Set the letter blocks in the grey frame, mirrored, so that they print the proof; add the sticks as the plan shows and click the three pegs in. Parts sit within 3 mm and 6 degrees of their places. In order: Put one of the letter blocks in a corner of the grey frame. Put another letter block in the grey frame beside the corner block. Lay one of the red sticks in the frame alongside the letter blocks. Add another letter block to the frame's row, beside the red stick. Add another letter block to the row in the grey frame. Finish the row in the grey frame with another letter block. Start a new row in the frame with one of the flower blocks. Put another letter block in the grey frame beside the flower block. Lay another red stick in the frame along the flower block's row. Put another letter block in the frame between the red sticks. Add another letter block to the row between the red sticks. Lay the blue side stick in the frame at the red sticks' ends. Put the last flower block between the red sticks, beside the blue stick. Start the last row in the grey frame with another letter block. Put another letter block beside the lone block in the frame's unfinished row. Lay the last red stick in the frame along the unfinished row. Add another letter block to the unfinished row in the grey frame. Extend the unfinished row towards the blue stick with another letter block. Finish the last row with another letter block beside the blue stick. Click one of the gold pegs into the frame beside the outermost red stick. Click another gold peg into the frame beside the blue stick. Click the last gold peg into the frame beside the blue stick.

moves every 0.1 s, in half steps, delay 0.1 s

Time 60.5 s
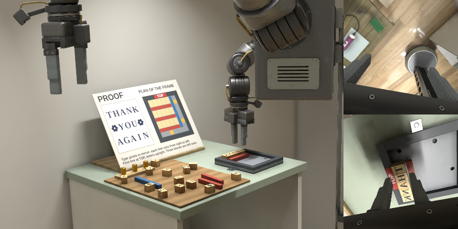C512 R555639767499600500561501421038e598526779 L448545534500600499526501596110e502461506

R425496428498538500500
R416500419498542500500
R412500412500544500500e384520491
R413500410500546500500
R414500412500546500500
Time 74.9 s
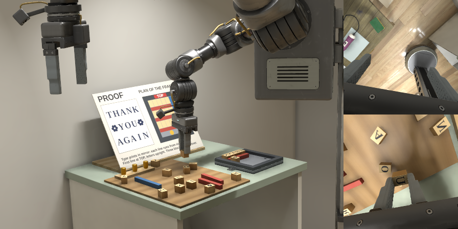C512 R512638741500600500453499588027e557541771 L447545534500600499526501596110e502461506

R623500532500480500500
R623500532498480500500
R625502534498480500500
R617506533500480500500
R607512530500482500500
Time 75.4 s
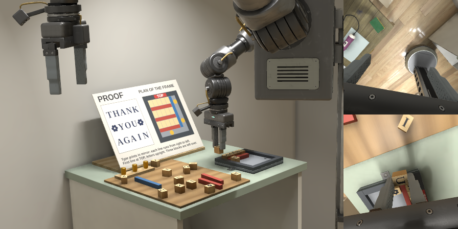C512 R543638750500600500438500579027e586535778 L447545534500600499526501596110e502461506

R586518523500486500500
R564520516500490500500
R533514508500494500500
R512506504
hold
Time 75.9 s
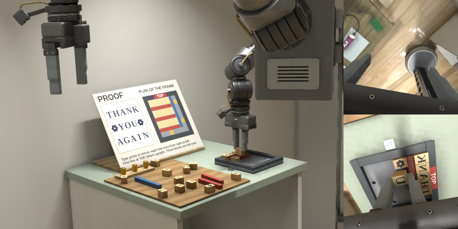C512 R557642753499600500432500573027e597532778 L447545534500600499526501596110e502461506

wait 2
R500500500
R500504500
R500508500
R500510500
R500510500
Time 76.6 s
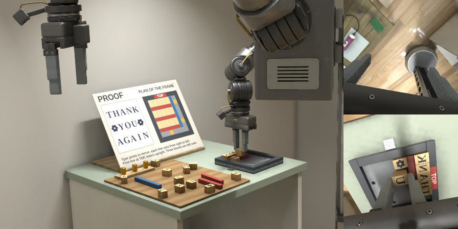C512 R557643754500600500432500573027e597532778 L447545534500600499526501596110e502461506

R500512500
R502512500
R502512498
R500512498
R498512500
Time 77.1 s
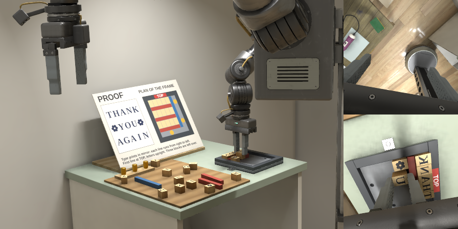C512 R557646753500600500432500573027e596534778 L447545534500600499526501596110e502461506

R500512502
R500512500
R500508500
R496506501
R494502503
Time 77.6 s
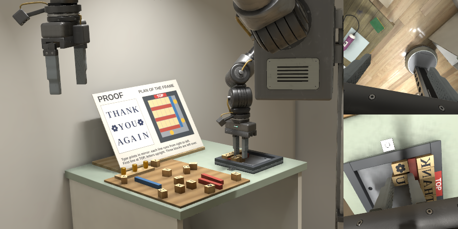C512 R557649754500600500432500573027e595535778 L447545534500600499526501596110e502461506

R492500503
hold
hold
R500500500
hold
R500500500500500500510
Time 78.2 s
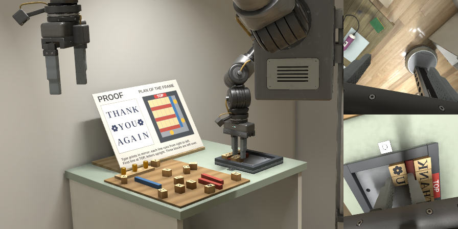C512 R555649754500600500432500573027e594536778 L447545534500600499526501596110e502461506

R500500500500500500504
hold
hold
hold
R500488500
R500468500
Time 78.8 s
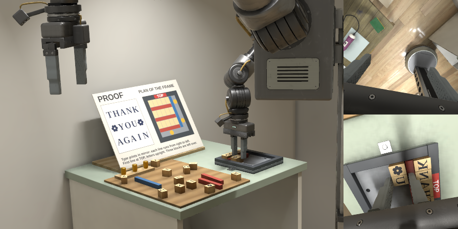C512 R555648754500600500432500573031e594535778 L447545534500600499526501596110e502461506

R493454489500490500500
R484448470500474500493
R471460446500454500500e464498501
R461480426500438498500e432520497
R451496413502424498500e408538492
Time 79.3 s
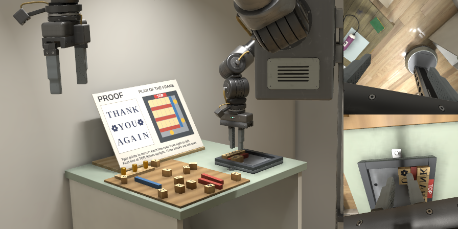C512 R550638745500600500414500551024e589534778 L448545534500600499526501596110e502461506

R446502402502416500500e393546484
R441500398500412500500
R443500396500410498500
R445502398500412500500
R449508407500420500500
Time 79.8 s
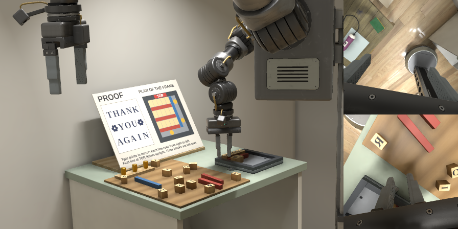C512 R536639719500600500403500478024e560545771 L447545534500600499526501596110e502461506

R458514422500434500500
R467520439500446500500
R481518461500466500500
hold
R499502496
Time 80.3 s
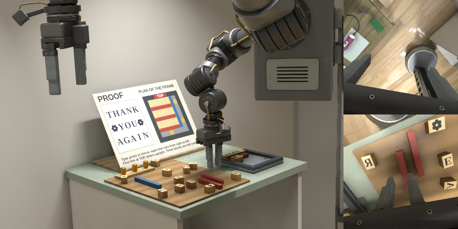C512 R529642706500600500419500441024e544552761 L447545534500600499526501596110e502461506

hold
R500500500500500500500
R498502500
R494516497
R493530493500498500500
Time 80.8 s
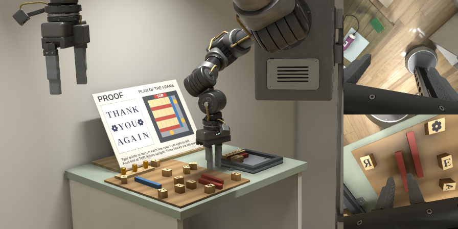C512 R529643706500600500419500441024e544553761 L447545534500600499526501596110e502461506

R497540496
R498538498e503518492
R500530500e504512497
R500520500e502508496
R502512500
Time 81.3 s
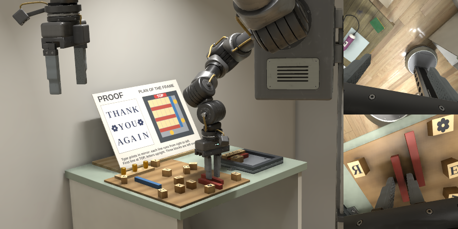C512 R528652705500600500420500441024e545557759 L447545534500600499526501596110e502461506

R502506500
R500502500
hold
R500500500500500500476
hold
hold
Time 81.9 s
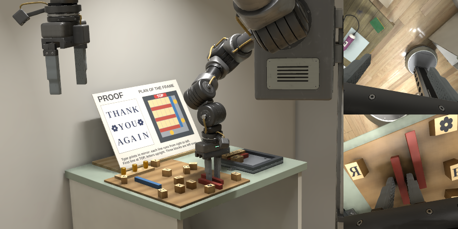C512 R528653705500600500420500441018e545558759 L447545534500600499526501596110e502461506

hold
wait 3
R500496500
R500470500
R502442502500498500500
R512436516500486500500
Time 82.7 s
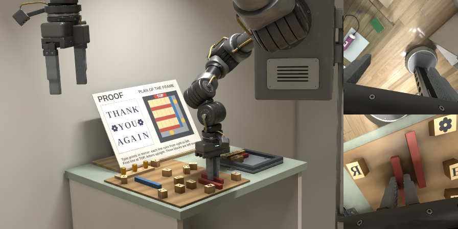C512 R528649705500600500420500441013e544555760 L447545534500600499526501596110e502461506

R524450531500470500500
R538474549500450500500
R550490567500434500500
R559500578500422500500
R564500585502418500500
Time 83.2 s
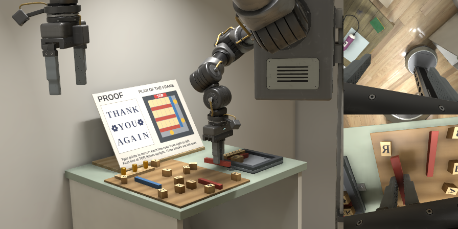C512 R536640716500600500448500415013e560546770 L447545534500600499526501596110e502461506

R565500587502414500500
R564500585502414500500
R564500585500414500500
R564500585500414500500
R562504583500418500500
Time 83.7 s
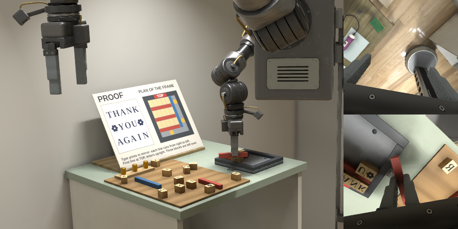C512 R552641738500600500519500402013e589536778 L447545534500600499526501596110e502461506

R555510576500424500500
R545518560500438500500
R535520545502452500500
R517514524502474500500
hold
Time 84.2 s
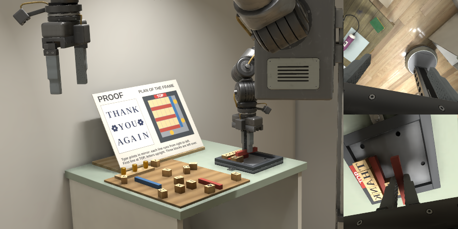C512 R564644753500600500567500425013e601530778 L447545534500600499526501596110e502461506

R500500500500498500500
hold
R500500500
hold
R500502500
R500504500
R500508500
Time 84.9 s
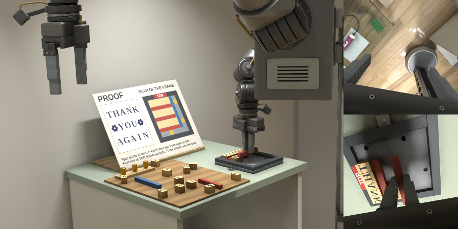C512 R564645754500600500568500427013e601531778 L447545534500600499526501596110e502461506

R500510498
R502512498
R502512500
R502512500
R500512500
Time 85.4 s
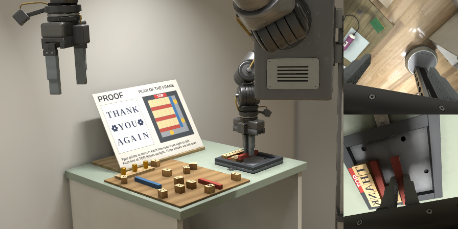C512 R564647754500600500568500427013e600532778 L447545534500600499526501596110e502461506

R500512500
R498512500
R500510500
R500510500
R500510500
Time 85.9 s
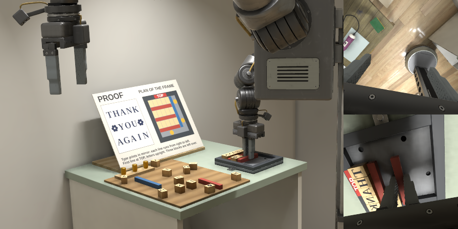C512 R564650754500600500568500427013e598534778 L447545534500600499526501596110e502461506

hold
hold
R498500498
hold
hold
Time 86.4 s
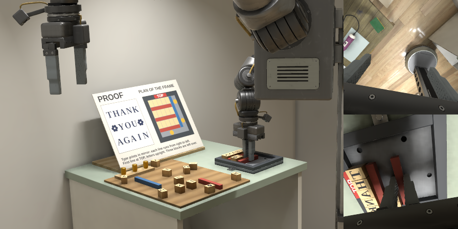C512 R564652754500600500568500427013e598535778 L447545534500600499526501596110e502461506

hold
R500500500500500500510
R500500500500500500504
hold
hold
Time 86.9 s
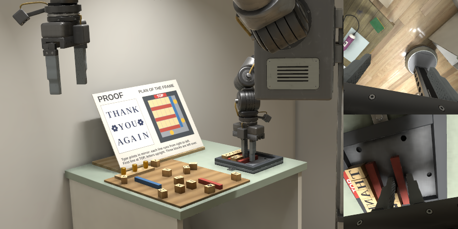C512 R564652754500600500568500427017e598535778 L447545534500600499526501596110e502461506

R500492500
R500474500
R490456497500502500500
R471446488500508500500
R445452477500516500521e465496504
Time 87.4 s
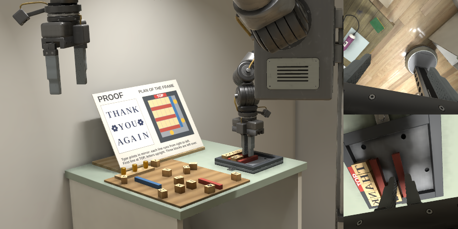C512 R562644753500600500566500425017e599531778 L447545534500600499526501596110e502461506

R418464465500524500500e433512504
R396476460498528500500e405520500
R385490455498532500500e388532492
R381498454500534500500e379532484
R379500450500534500500
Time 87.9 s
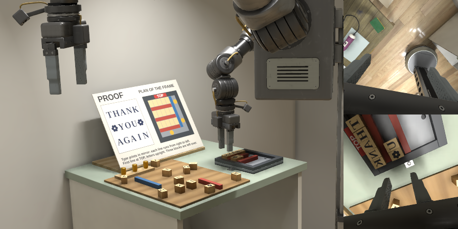C512 R536639743500600500546500411038e576537777 L447545534500600499526501596110e502461506

R381500452500532500500
R389506454500532500500
R402512459500528500500
R421518470500522500500
R448518481500514500500
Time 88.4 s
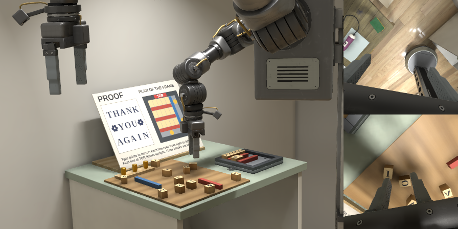C512 R510641732500600500522500402038e551543768 L447545534500600499526501596110e502461506

R477512491
hold
hold
hold
hold
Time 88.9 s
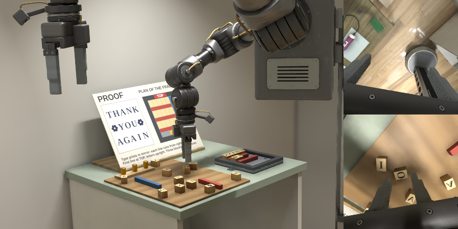C512 R508642731500600500519500402038e548545766 L447545534500600499526501596110e502461506

hold
R498518500500502500500
R500536500
R500538500
R500528500
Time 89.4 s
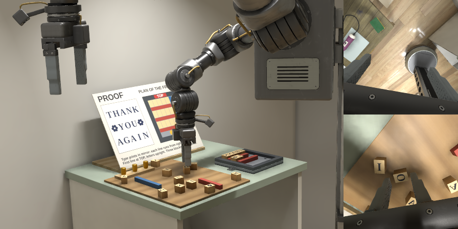C512 R507648731500600500519500402038e548548765 L447545534500600499526501596110e502461506

R500516500
R500510500
hold
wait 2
R500500500500500500462
hold
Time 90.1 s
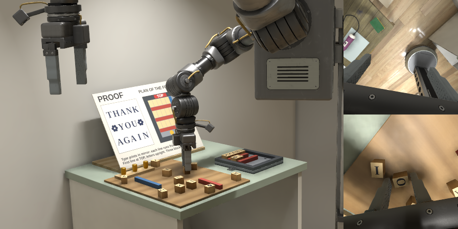C512 R507650731500600500519500402038e548549764 L447545534500600499526501596110e502461506

hold
hold
hold
hold
R502466498
R504436501
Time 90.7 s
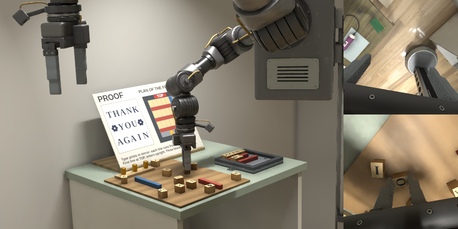C512 R507648730500600500519500402027e548548765 L447545534500600499526501596110e502461506

R519432510500494500500
R542454519500488500500
R568476533500480500500
R589492546500474500500
R604500554500468498500
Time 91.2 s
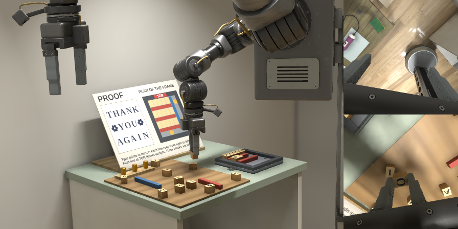C512 R519638737500600500531500405027e561541772 L447545534500600499526501596110e502461506

R612500557500466500500
R614500555500466500500
R614500555500466500500
R606506554500468500500
R598512551500470500500
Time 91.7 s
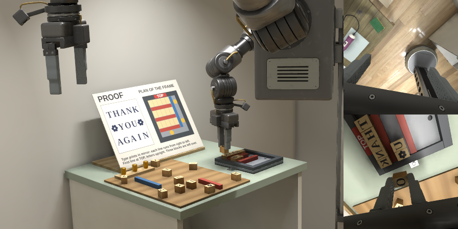C512 R547638751500600500557500418027e589533778 L447545534500600499526501596110e502461506

R580518540500476500500
R559520530500482500500
R532514516500490500500
hold
hold
